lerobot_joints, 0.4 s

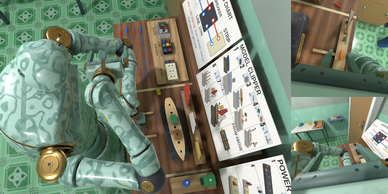R joints 104 20 -52 130 -116 71 11, 288 96 492, 11 91 -40, 99 -7 12, 110. L joints 64 14 -84 114 -150 84 -18, 326 -103 68, 1 -49 -87, -100 0 -1, 42. Torso joints 310. Base. Camera 372 -375 1225, 2 37 -93, 99 -14 -3
{"right_j1.pos": 104.0, "right_j2.pos": 19.6, "right_j3.pos": -51.7, "right_j4.pos": 129.9, "right_j5.pos": -116.0, "right_j6.pos": 71.3, "right_j7.pos": 11.0, "right_grip.pos": 100, "left_j1.pos": 63.5, "left_j2.pos": 13.6, "left_j3.pos": -84.4, "left_j4.pos": 113.8, "left_j5.pos": -149.8, "left_j6.pos": 83.7, "left_j7.pos": -18.2, "left_grip.pos": 38, "t1.pos": 309.6, "forward.pos": 0.0, "left.pos": 0.0, "turn_left.pos": 0.0}

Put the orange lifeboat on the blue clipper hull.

{"right_j1.pos": 103.9, "right_j2.pos": 19.6, "right_j3.pos": -51.8, "right_j4.pos": 129.9, "right_j5.pos": -116.1, "right_j6.pos": 71.2, "right_j7.pos": 11.0, "right_grip.pos": 100, "left_j1.pos": 62.3, "left_j2.pos": 13.6, "left_j3.pos": -85.3, "left_j4.pos": 114.6, "left_j5.pos": -151.6, "left_j6.pos": 82.8, "left_j7.pos": -17.1, "left_grip.pos": 38, "t1.pos": 310.1, "forward.pos": 0.1, "left.pos": -0.2, "turn_left.pos": 0.0}
